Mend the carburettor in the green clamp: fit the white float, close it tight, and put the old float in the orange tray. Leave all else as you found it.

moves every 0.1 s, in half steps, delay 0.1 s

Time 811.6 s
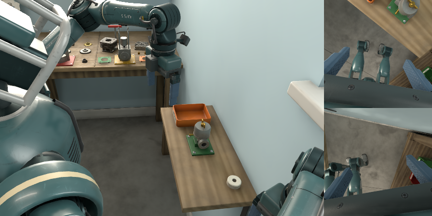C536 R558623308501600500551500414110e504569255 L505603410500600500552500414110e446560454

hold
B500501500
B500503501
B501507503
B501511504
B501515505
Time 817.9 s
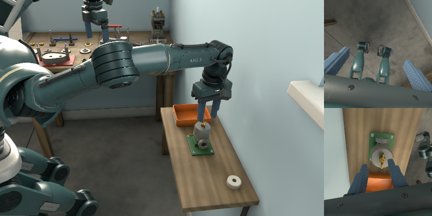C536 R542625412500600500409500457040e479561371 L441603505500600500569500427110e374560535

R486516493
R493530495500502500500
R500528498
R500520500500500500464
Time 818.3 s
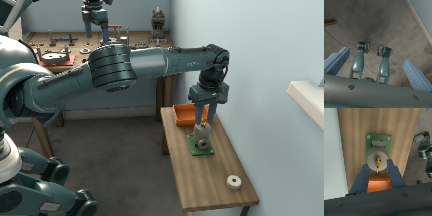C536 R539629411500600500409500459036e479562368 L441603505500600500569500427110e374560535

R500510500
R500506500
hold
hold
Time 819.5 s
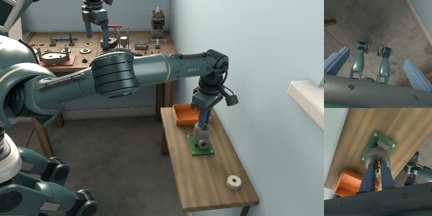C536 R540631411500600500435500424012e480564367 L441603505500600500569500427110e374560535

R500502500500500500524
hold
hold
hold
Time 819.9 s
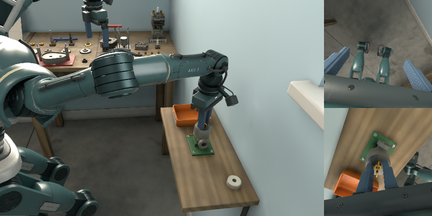C536 R540632410500600500435500424023e480564367 L441603505500600500569500427110e374560535

hold
hold
R496500501500502500500
R479498506500508500500
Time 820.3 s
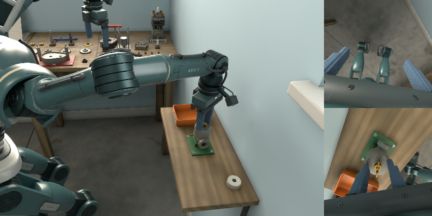C536 R540632411500600500435500424036e480564367 L441603505500600500569500427110e374560535

R461496510500514500500
R458496502500516500500
R463498489500516500500
R477500476500516502500
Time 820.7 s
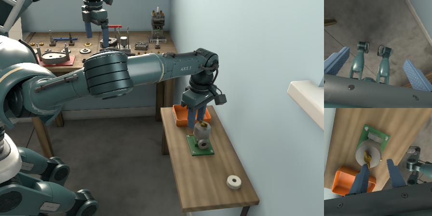C536 R532631411501600500428501431037e477563364 L441603505500600500569500427110e374560535

R489500467500518502500
R507500462500518500500
R521500463498518500500
R531500473498518500500
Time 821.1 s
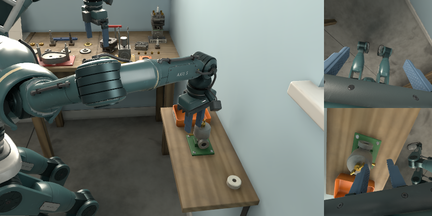C536 R531631405500600501420501440036e474564358 L441603505500600500569500427110e374560535

R535502489500516500500
R532500508500516500500
R527500523500518500500
R515500536500518498500
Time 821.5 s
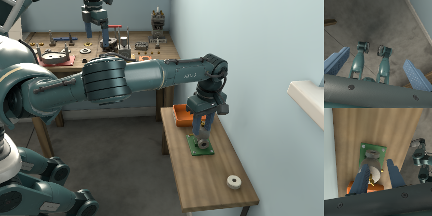C536 R538631403499600500413500451036e476564361 L441603505500600500569500427110e374560535

R499500545500516498500
R483498546500516500500
R472498542500516500500
R466500525500518500500
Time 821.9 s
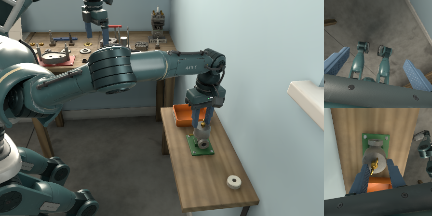C536 R537631412500600500408500462036e478562367 L441603505500600500569500427110e374560535

R466500505500516500500
R469500488502516500500e479488478
R475500474500518500500
R489498464500518502500
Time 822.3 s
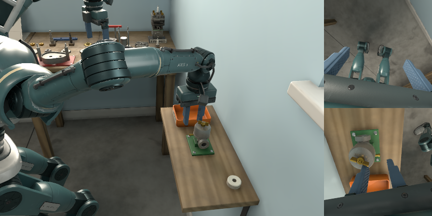C536 R530631413501600500404501473036e475559366 L441604505499600500569500427110e374560535

R504498458500516502500
R519500462498516500500
R528500474498518500500
R533500491500518500500
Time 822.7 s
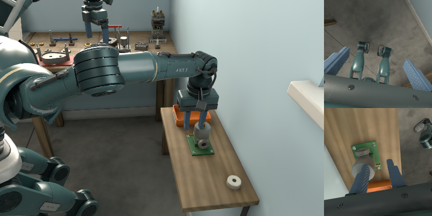C536 R532631405500600500401500485036e473559361 L441603505500600500569500427110e374561535

R534500508500518500500
R527500525500518498500
R518500541500516498500
R504500550500516500500
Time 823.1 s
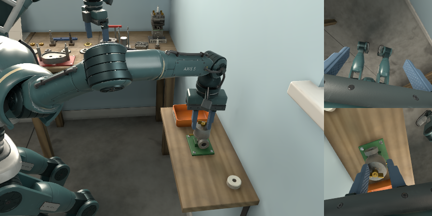C536 R538631408500600500400500499036e476560366 L441603505500600500569500427110e374561535

R494500550500516500500
R481500538500516500500
R471498520500516500500
R465498501500518500500
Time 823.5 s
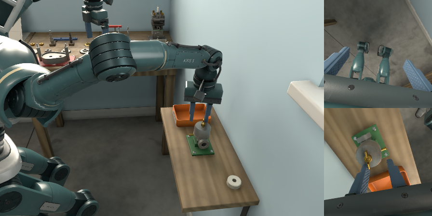C536 R536631417500600499401500511036e478558373 L441603505500600500569500427110e374561535

R467500486500518500500
R474500472500516500500
R486500460500516500500
R500500459500518502500
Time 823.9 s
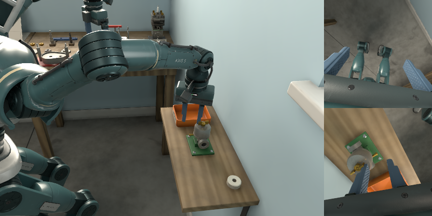C536 R530631413501600500403501523036e474555369 L441603505500600500569500427110e374561535

R513500465500518502500
R527500480500516500500
R533500493500516500500
R537500511498518500500
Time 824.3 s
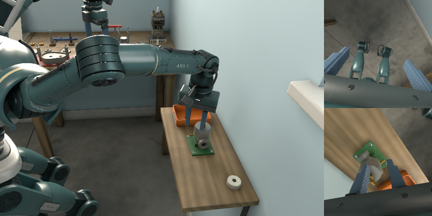C536 R533631407500600500406500535036e473556366 L441603505500600500569500427110e374561535

R534500526498516498500
R523500522500510498500
R516500509502504500464
R508502498
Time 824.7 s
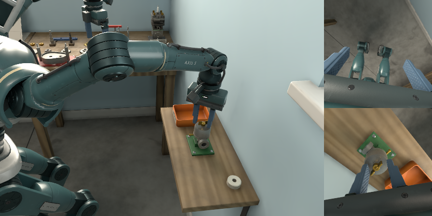C536 R539630411500600500410500543036e477557372 L441603505500600500569500427110e374561535

R502504498500500500500
hold
hold
hold
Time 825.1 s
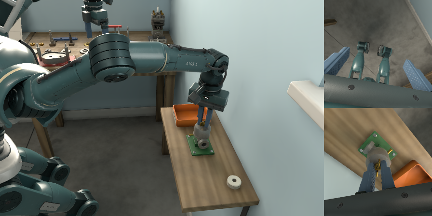C536 R540631411500600500410500544012e477558373 L441603505500600500569500427110e374561535

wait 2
R500498500500484500500e500496502
R500496500500464500500
R500496500500432500500
R500494500502406500500
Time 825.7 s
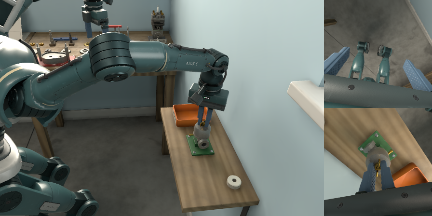C536 R540631411500600500405500532012e478557373 L441603505500600500569500427110e374560535

R500494500502392500500
R500492500502390500500
R500492500500390500500
R500494500500396500500
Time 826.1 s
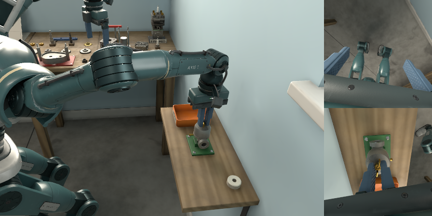C536 R540631411500600500408500461012e479562368 L441603505499600500569500427110e374560535

R500502500500434500500
hold
R498500500500496500500
hold
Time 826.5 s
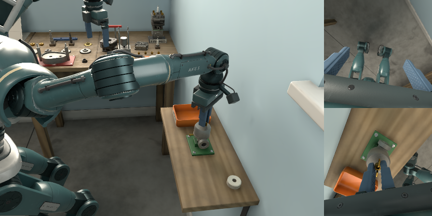C536 R540630411500600500437500422012e480565366 L441603505500600500569500427110e374560535

R500498500
R500488500
R500478500e495488507
R500480500
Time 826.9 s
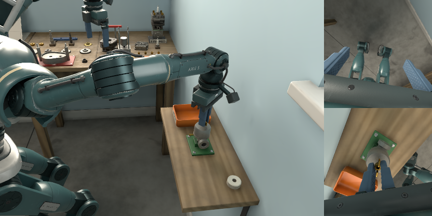C536 R540629411500600500437500422012e480565366 L441603505500600500569500427110e374560535

R501492496500498500500
R511498482500490502500
R521502463500480502500
R532510447500470500500
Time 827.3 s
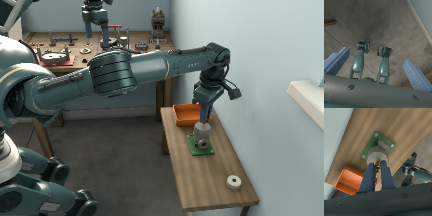C536 R540626409500600500440500420012e479564366 L441603505500600500569500427110e374560535

R539524437500464498500
R541550431500462500500
R540572435500464500500
R531584451500472498500
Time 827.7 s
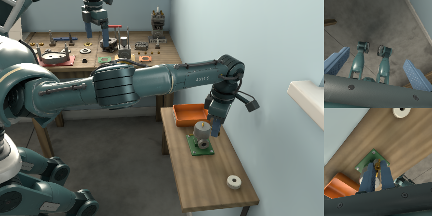C536 R548631397500600500461500408012e481570363 L441603505500600500569500427110e374560535

R518584470500482498500
R507572486
R503556495500498500500
R500534500
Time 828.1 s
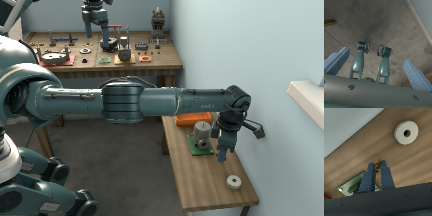C536 R552649389500600500475500403012e484578363 L441603505500600500569500427110e374560535

R498520500
hold
hold
R500504500
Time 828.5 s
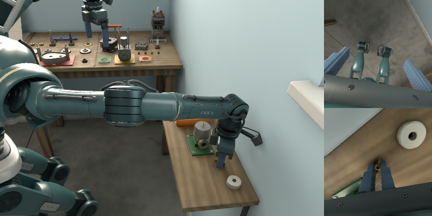C536 R552653389500600500475500403012e484580363 L441603505500600500569500427110e374560535

hold
R500504500500500500518
R500502500
R500500500
hold
R500492502
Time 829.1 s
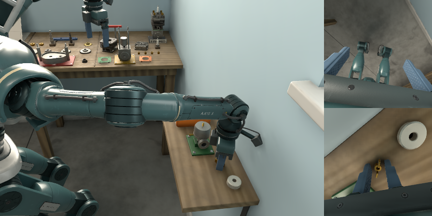C536 R553654389500600500475500403030e484580363 L441603505499600500569500427110e374561535

R500482502
R500468502500500500539
R498448502
R493428507
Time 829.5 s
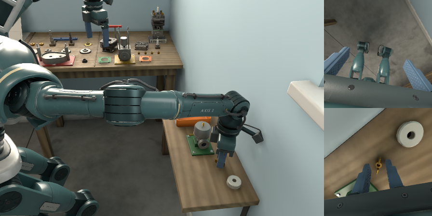C536 R553650389500600500475500403030e484579363 L441603505500600500569500427110e374560535

R485418525500504500500
R472418546500508500500e485454509
R462430567500512500500e487452515
R454448574498514502500
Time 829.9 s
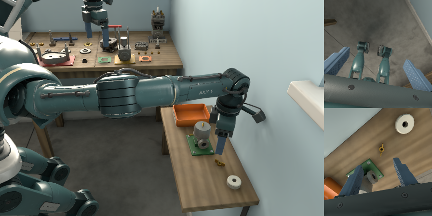C536 R549634394501600500472500404066e481572363 L441603505499600500569500427110e374561535

R457474570500514502500
R466492556500512500500
R478504535
R491514516
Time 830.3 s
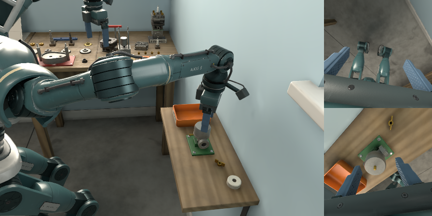C536 R541627408500600500463500407069e479565366 L441603505500600500569500427110e374560535

R497532505
R500546500
R500540500
R500526500500502500460
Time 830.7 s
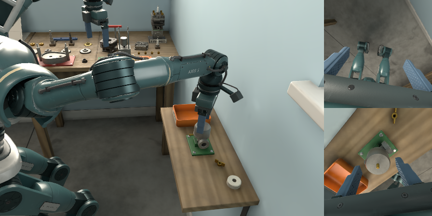C536 R539633411500600500462500407069e480567366 L441603505500600500569500427110e374560535

R500512500500500500460
R500506500500500500460
R500502500500500500460
R500502500500500500490
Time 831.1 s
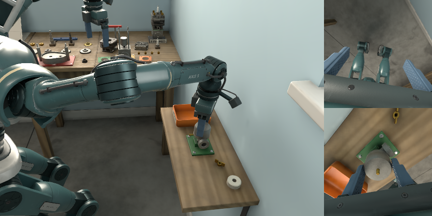C536 R539636411500600500462500408053e481568366 L441603505500600500569500427110e374560535

R500502500500500500490
R500502500500500500490
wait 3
R500486500
R502470500
R502452500
R500446500
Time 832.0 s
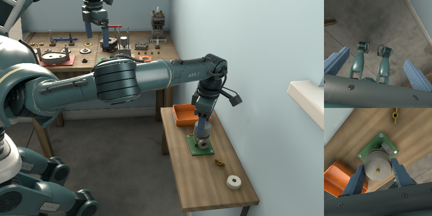C536 R540634411500600500462500408053e480567366 L441603505500600500569500427110e374561535

R500452500
R500466500
R499482496
R497494486
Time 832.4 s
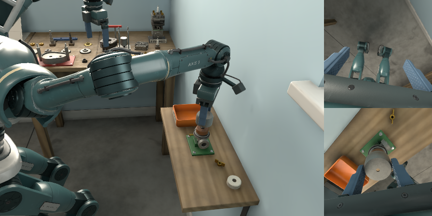C536 R540624411500600500462500408053e479564366 L441603505500600500569500427110e374560535

R495500464
R492502438
R488512417
R486528407
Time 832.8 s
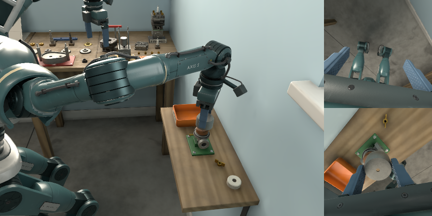C536 R539623403500600500462500408053e477566360 L441603505500600500569500427110e374560535

R487554413e476554431
R488574431e481558445
R492586459e491554463
R497584482e500544482
